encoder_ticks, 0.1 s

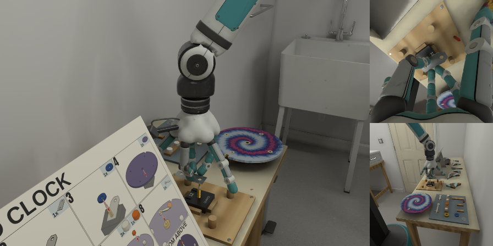R joints -36 47 98 4 34 119, 500 328 88, -2 3 -100, 5 -100 -3, 17, tips 0 -17 147, 107 -35 134, 9 13 146, -9 13 147, -102 -33 138. Torso joints 835. Base. Camera 192 906 524, 45 -78 -43, -86 -50 1
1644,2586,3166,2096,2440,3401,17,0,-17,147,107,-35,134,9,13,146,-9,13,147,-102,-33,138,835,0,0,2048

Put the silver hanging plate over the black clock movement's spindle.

1645,2602,3161,2097,2430,3399,2,0,-14,145,107,-35,135,8,11,145,-7,11,145,-103,-33,137,835,0,0,2048
